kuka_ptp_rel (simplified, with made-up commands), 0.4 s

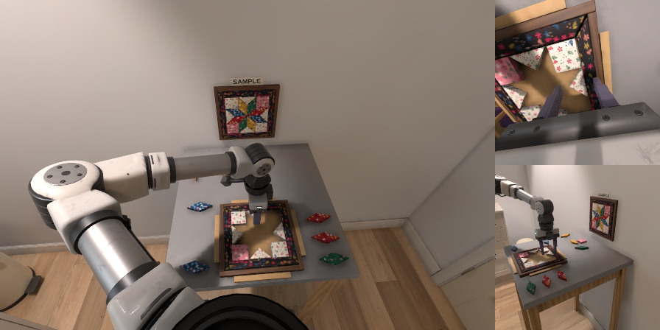R joints -51 94 104 122 94 76 19, 640 -62 33, -1 0 -100, 100 -1 -1, 58. Torso joints 671. Base. Head -4 46. Camera 250 -6 644, 70 -5 -72, -8 -100 0

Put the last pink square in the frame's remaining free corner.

PTP_REL {A1 0.60, A2 0.84, A3 -1.74, A4 -3.83, A5 -2.59, A6 0.94, A7 3.58}
